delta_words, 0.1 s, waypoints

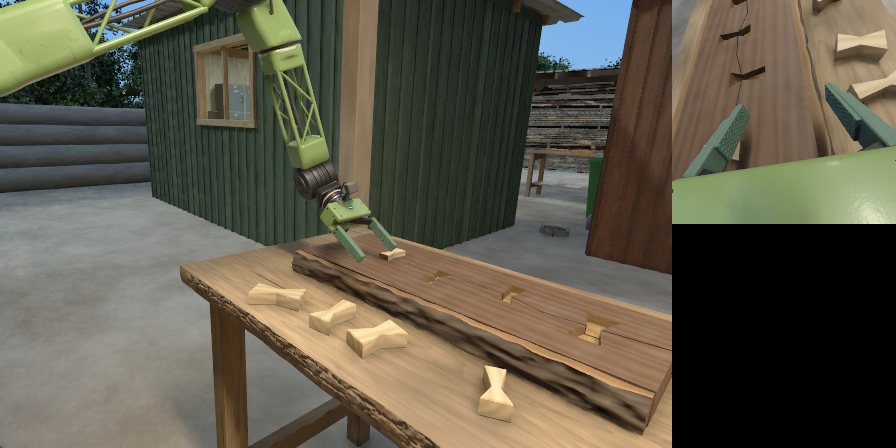R 97 278 870, 59 57 -57, -70 1 -72, 104. Base. Camera 1245, 1 25 97, 100 -3 0

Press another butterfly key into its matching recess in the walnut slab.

R left 50 down 10 near 90 tipnear 1 ccw 1 B500500500
